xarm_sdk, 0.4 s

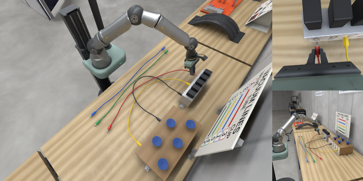R 674 329 62, 38 0 -93, 0 -100 0, 16. Base. Camera 793 -344 822, -37 34 -86, 74 67 -6
arm.set_servo_cartesian([674.1, 329.1, 61.6, 179.9, -22.2, 0.0])
arm.set_gripper_position(120)
base.move(0.0, 0.0, 0.0)

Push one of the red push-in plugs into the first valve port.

arm.set_servo_cartesian([676.0, 329.4, 62.5, 179.9, -22.2, 0.0])
arm.set_gripper_position(0)
